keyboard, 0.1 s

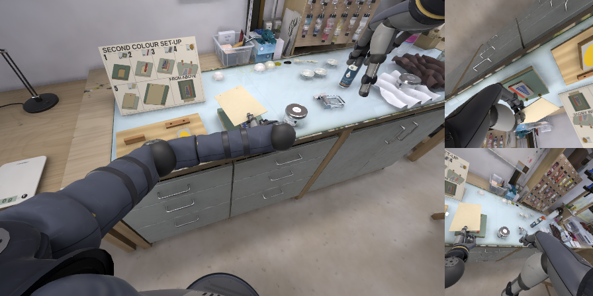R 271 197 354, 0 100 0, 26 0 97, 96, tips 15 -12 123, 21 106 124, 4 106 125, -13 107 122, -28 104 102. L 98 455 517, -32 0 95, -26 -96 -9, 0, tips 15 -41 123, 24 -52 125, 7 -53 124, -10 -43 56, -22 -42 51. Base. Camera 619, 0 77 64, 100 0 0

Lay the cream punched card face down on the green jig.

L> d9 f7 w4 k1 j4
